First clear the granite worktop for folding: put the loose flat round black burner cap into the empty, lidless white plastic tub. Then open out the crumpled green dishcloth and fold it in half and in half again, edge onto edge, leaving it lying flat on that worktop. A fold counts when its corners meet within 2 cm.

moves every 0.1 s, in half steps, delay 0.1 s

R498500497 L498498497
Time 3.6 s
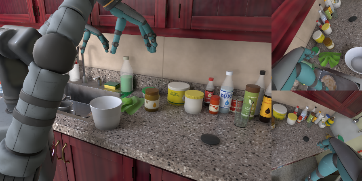C521 R499527412500600500596500529096t515488623i521606624m504606625r487607622l472604602e462520353 L452546509500600500404500471096t515512623i521394624m504394625r487393622l472396602e388543480

Lm500502500
Li498500500m500519499r500511501l500502501
Li496500500m500544485r500542494l502524507
Li495500500m501555462r502564467l506554496
Lm502541456r503551448l507561468
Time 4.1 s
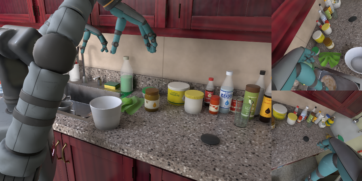C521 R499527412500600500596500529096t515488623i521606624m504606625r487607622l472604602e462520353 L452546509500600500404500471081t515512623i517394624m504438610r488437614l474423609e388543480

Li498500500r502524456l505539455
Lm501504487r501504479l501511465
Lm501501493l500499483
Lr500500498
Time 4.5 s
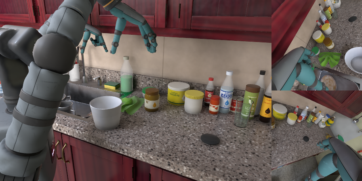C521 R499527412500600500596500529096t515488623i521606624m504606625r487607622l472604602e462520353 L452546509500600500404500471072t515512623i516395624m506456578r490461571l478461563e388543480

L498500497r500499496l501500497
L496502498r500499496
L492506503499498498500r500500498
L489512509r500500499
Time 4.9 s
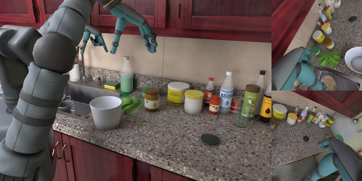C521 R499527412500600500596500529096t515488623i521606624m504606625r487607622l472604602e462520353 L451547510500600499404500471072t515512623i516395624m507457575r490460567l479461560e388544480

L484518512498498497500e488518507
L482524516496498495500e485520507
L482528516496498495500e485526509
L484534518495498496500e487532513
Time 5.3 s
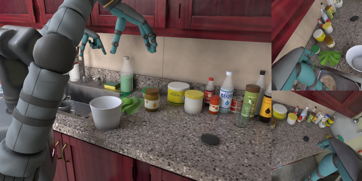C521 R499527412500600500596500529096t515488623i521606624m504606625r487607622l472604602e462520353 L448553514504600496405502469072t515512623i516395624m507457575r490460567l479461560e384549482

L486540518495500496500e488536514
R499500496 L491548517495502496500e491540517
L498552514494504495500e491546517
L506554508494506495500e498548520
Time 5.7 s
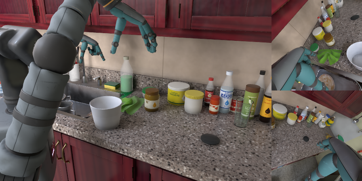C521 R499527412500600500596500529096t515488623i521606624m504606625r487607622l472604602e462520353 L447563518507599492405504470072t515512623i516395624m507457575r490460566l479461560e381558485

L515556503495508496500e505550519
L526556498495512496500
L535554490496516495500e519548521
L545548480498518494500e523548520
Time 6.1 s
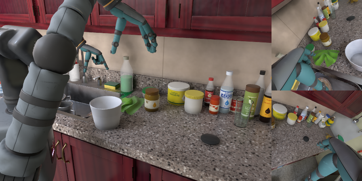C521 R500527412500600500596500529096t515488623i521606624m504606625r487607622l472604602e462520353 L453575518509599487402506479072t515512623i516395624m507457575r490460566l479461560e383569490

L555542473501520494500e530544519
L561536465505524496500e539538521
L567526458508526497500e546530517
L569516449511526494500
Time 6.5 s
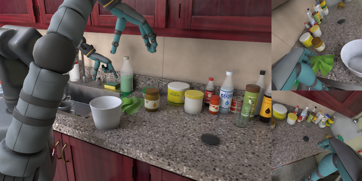C521 R500527412500600500596500529096t515488623i521606624m504606625r487607622l472604602e462520353 L467583512510599488401510497072t515512623i516395624m507457575r490460566l479461560e391577494

L570508443514528495500e551518511
Re503498500 L567500440516528495500e554506511
Re502502503 L563494438519528495500e551496506
Re502506506 L561486435522528496500e552488505
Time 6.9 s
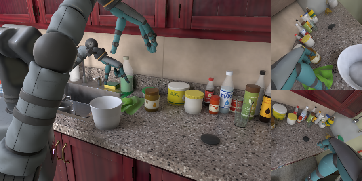C521 R500527412500600500596500529096t515488623i521606624m504606625r487607622l472604602e463519352 L484584498512599499403512522072t515512623i516395624m507457575r490460566l479461560e402578496

L554482435524526494500e548480500
L546480439524524494500e543482500
L539478442524522494500e536476497
L531480445524520494500e532472495
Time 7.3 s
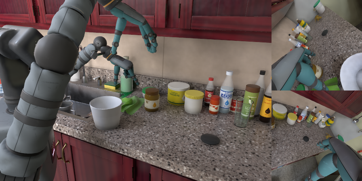C521 R500527412500600500596500529096t515488623i521606624m504606625r487607622l472604602e463520353 L494580486516597515409509541072t515512623i516395624m507457575r490460566l479461560e412574496

L525478450522518496500e526474495
L521480458522514496500e528474494
L517482464520512497500e522474493
L511486469518510497500e518480494
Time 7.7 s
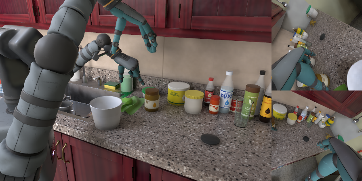C521 R500527412500600500596500529096t515488623i521606624m504606625r487607622l472604602e462520353 L499576479520594527414504551072t515512623i516395624m507457575r490460566l479461560e418568495

L509488475515508496500e511480494
L505490481512506499500
L502492486507504499500
L500496490504502499500
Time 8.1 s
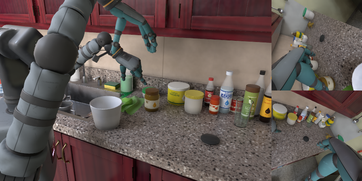C521 R499527412500600500596500529096t515488623i521606624m504606625r487607622l472604602e462520353 L501574475523591535417500555072t515512623i516395624m507457575r490460566l479461560e420564494

hold
hold
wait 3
L498498494
hold
